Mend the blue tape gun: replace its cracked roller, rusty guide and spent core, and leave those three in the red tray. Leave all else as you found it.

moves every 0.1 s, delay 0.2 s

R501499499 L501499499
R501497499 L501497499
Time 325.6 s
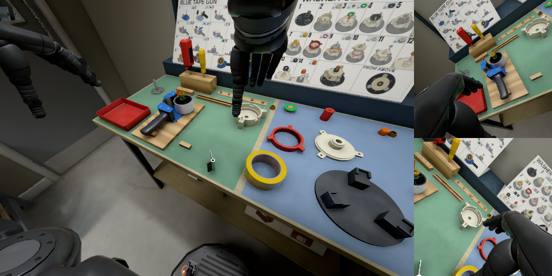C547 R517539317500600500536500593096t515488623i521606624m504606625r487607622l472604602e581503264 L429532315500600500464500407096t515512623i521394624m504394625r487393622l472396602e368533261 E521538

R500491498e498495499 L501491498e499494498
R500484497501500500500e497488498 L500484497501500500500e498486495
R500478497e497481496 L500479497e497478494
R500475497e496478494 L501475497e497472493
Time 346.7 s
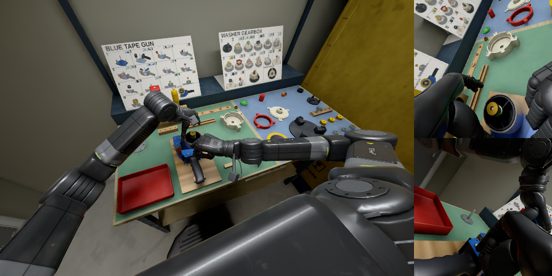C551 R489620327449584519422446530000t521544580i517548625m506544574r490540566l478538559e609578305 L483613354500600500452500413096t515512623i523394624m506394625r490459566l478461560e417589280 E478551

L503504500
L502503499
L501502499
L501502500
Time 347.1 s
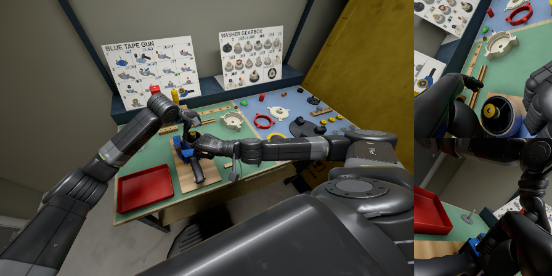C551 R489620327449584519422446530000t521544580i517548625m506544574r490540566l478538559e609578305 L484615354500600500452500413096t515512623i523394624m506394625r490459566l478461560e418590280 E478551

hold
hold
hold
hold
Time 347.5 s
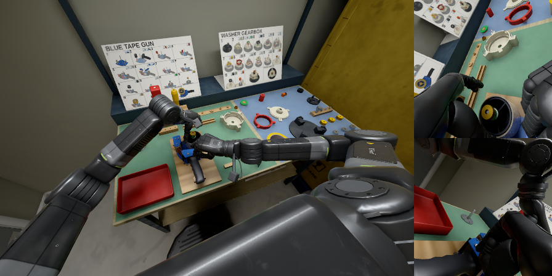C551 R489619327449584519422446530000t521544580i517548625m506544574r490540566l478538559e609578305 L485616354500600500452500413096t515512623i523394624m506394625r490459566l478461560e419590280 E478551

hold
R499499498
R498498497
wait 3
R500504499 L500507498
R500510499 L500516498
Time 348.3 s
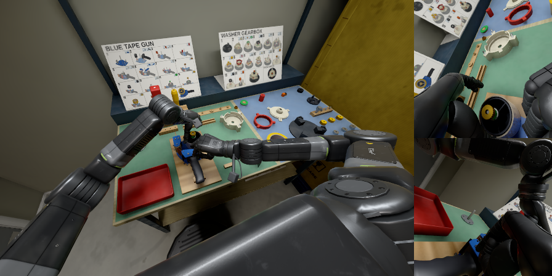C551 R489619326449584519422446530000t521544580i517548625m506544574r490540566l478538559e609578305 L485616354500600500452500413096t515512623i523394624m506394625r490459566l478461560e419590280 E478551

R500513499 L500521499
R499511500 L500521499501500500500
R499511500 L500520499
R500511499 L499518498e499506497
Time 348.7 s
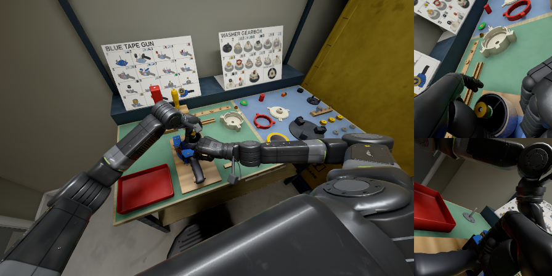C551 R489623326449584519422446530000t521544580i517548625m506544574r490540566l478538559e609580304 L485623354500600500452500412096t515512623i523394624m506394625r490459566l478461560e419593279 E478551

R500507498 L499510499
L499503499
hold
Lt500497501i500506501m500503500
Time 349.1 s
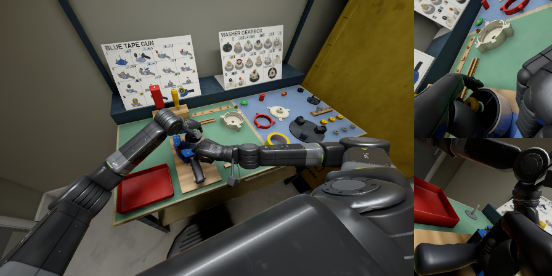C551 R489627326449584519422446530000t521544580i517548625m506544574r490540566l478538559e608583302 L485629354500600500452500412096t515512623i523394624m506394625r490459566l478461560e419595277 E478551

Lt500495501i500508501m500505500
Li501507501m500505500
Lt500495501i501505500m500505500
Lt500494500i500505500m500505500
Lm500505500
Lt500496500i500505500m500505500
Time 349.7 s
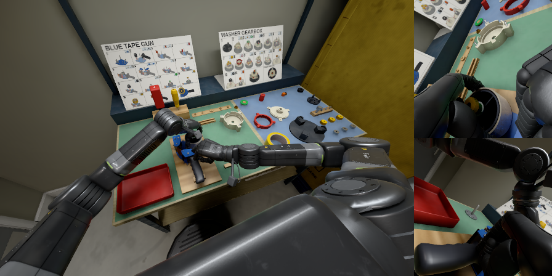C551 R489627326449584519422446530000t521544580i517548625m506544574r490540566l478538559e608583302 L485629354500600500452500412091t515507624i524403625m506399625r490459566l478461560e419595277 E478551

Lt500495500i500505500m500505500
Lt500495500i500499500m500505500
Lt500499500i500499500m500505500
R499499499 Lt500498500i500502500m500501500
Lt500486501i500508501m500506500r500500499l501500499
Lt501473499i499514500m500512499r500500497l501500497
Lt502465497i499518500m500517498
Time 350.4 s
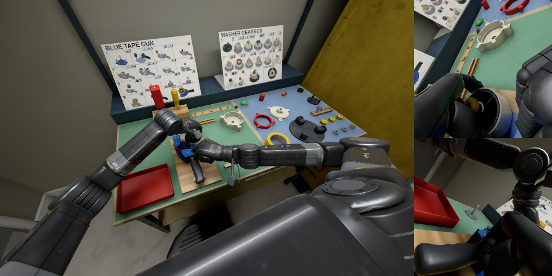C551 R489627326449584519422446530000t521544580i517548625m506544574r490540566l478538559e608583302 L485629354500600501452500412078t515500624i524408625m506407625r490459566l478461560e419595277 E478551

Lr500500497l501500497
Lt502466497i499518500m500517498r500500497l501500497
hold
Lr500500497l500500498
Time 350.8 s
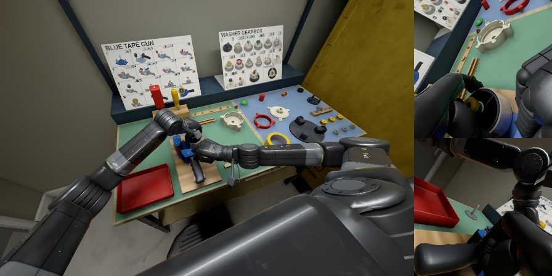C551 R489627326449584519422446530000t521544580i517548625m506544574r490540566l478538559e608583302 L485629354500600501452500412074t515497624i524409625m506408625r490460562l479461556e419595277 E478551

Lr500500497l500500498
hold
R499502499
R499505499 Lr499499498l500499499
R499507499
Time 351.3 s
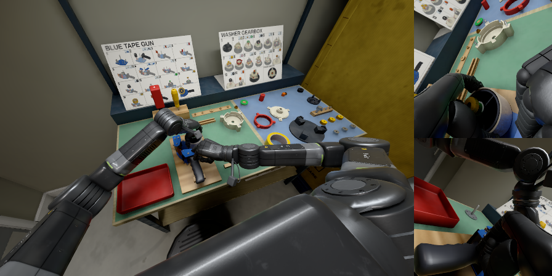C551 R489627326449584519422446530000t521544580i517548625m506544574r490540566l478538559e608583302 L485629354500600500452500412074t515498625i524409625m506408625r491460559l479461553e419595277 E478551

R500509499
R500512500i500499500 Lr500499499l500499499
R499514501i500497499
R499515501i501496499
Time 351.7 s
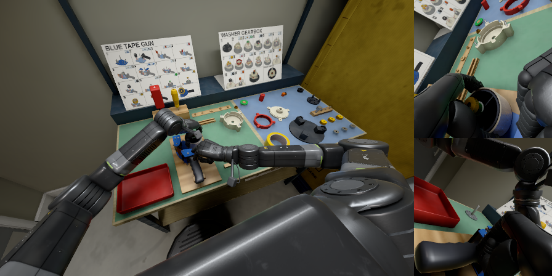C551 R489628327448583519422445529000t521544580i517550625m506544574r490540566l478538559e608584302 L485629355500600501452500412074t515498625i524409625m506408625r490459557l479460552e419595278 E478551

R499516501 Lt504466497r500498499l500499499
R499517501
Ri501495498
R498518501i501494498 Li498519500
